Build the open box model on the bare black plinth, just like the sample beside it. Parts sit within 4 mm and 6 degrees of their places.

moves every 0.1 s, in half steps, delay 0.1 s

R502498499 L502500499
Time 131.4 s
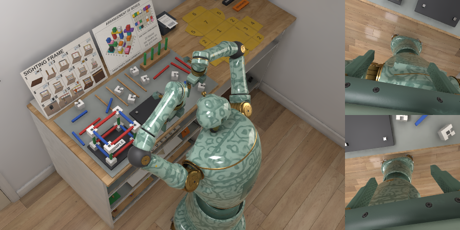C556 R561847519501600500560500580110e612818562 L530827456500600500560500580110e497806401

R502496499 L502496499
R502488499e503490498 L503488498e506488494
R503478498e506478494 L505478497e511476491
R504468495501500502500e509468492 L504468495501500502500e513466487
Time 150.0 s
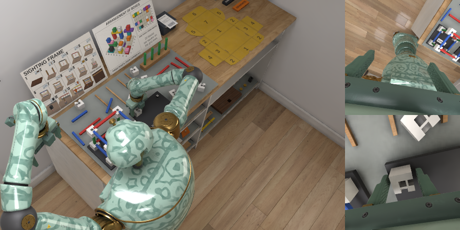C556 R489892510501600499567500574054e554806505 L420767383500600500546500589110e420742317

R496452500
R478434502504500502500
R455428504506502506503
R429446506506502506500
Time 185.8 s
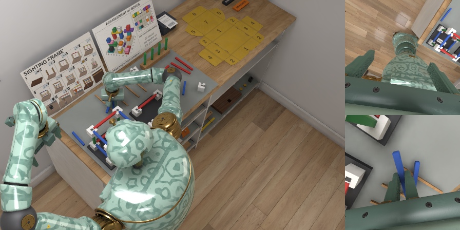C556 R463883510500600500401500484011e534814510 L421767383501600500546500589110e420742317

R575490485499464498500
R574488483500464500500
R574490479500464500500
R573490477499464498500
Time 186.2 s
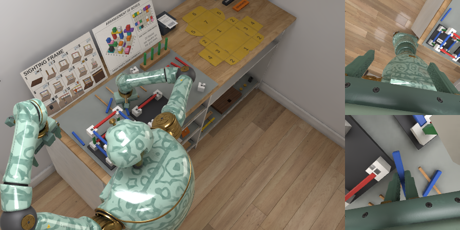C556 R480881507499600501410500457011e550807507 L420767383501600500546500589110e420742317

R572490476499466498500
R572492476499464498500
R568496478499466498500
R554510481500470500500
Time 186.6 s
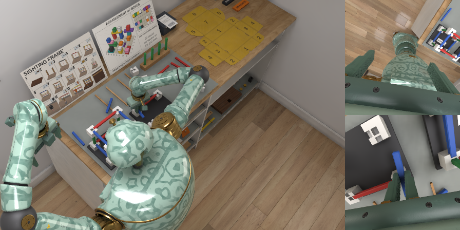C556 R495879501500600500425500434011e562799501 L421767383501600500546500589110e420742317

R538524489500476500500
R519518496
R506506499
R501500497500500500500
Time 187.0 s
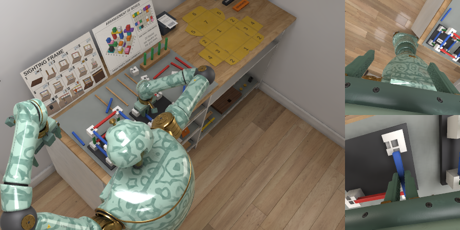C556 R500883500500600500432500427011e565796499 L420767383501600500546500589110e420742317

hold
R500500500
R500508500
R500514500
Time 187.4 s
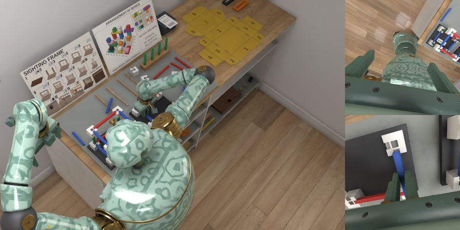C556 R500884499500600500432500426011e565797499 L421767383500600500546500589110e420742317

R500514500
R500514500500498500500
R500512500
R500512500500500500500
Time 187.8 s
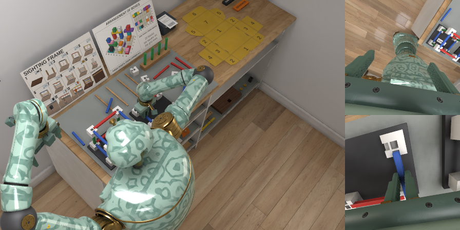C556 R500887500500600500433500426011e564798500 L421767383500600500546500589110e420742317

R500510500
R500510500
R502506499
hold
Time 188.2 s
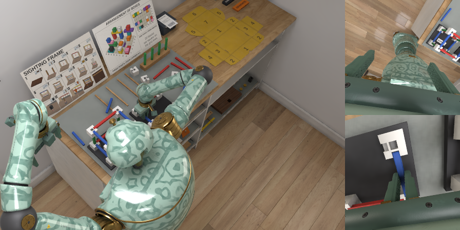C556 R500889500500600500433500426011e563799501 L420767383500600500546500589110e420742317

hold
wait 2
R500500500500500500517
hold
hold
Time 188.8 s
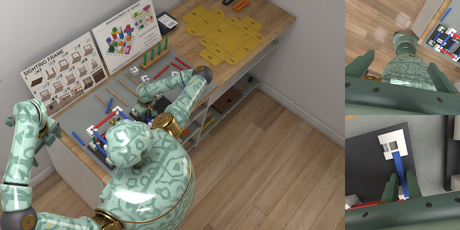C556 R500889500500600500433500426028e563799501 L420767383500600500546500589110e420742317

hold
R498486501500504500500
R497464502500508500500e514500492
R481454507500518500500e503504498
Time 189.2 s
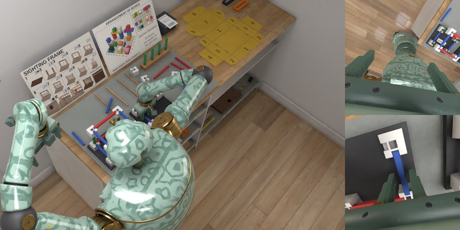C556 R500885500500600500430500428028e564798500 L420767383500600500546500589110e420742317

R456462517500530500500
R440478524500534500500
R433492529500536500500
R431500530500538500503
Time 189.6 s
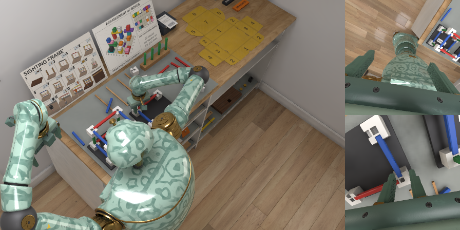C556 R488880505500600500415500448028e557803504 L420767383500600500546500589110e420742317

R431504530500538500500
R431506530500536500500
R431506530500536500500
R433506529502538499500
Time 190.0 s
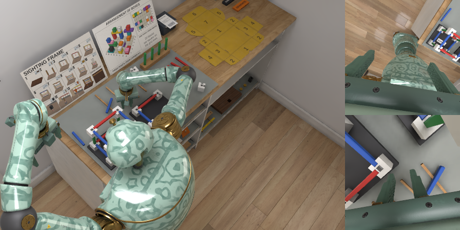C556 R473881512501600499403501474031e542810509 L420767383500600500546500589110e420742317

R433508529503538501500
R433508529501536502500
R433508529501536502500
R443518525503534501500
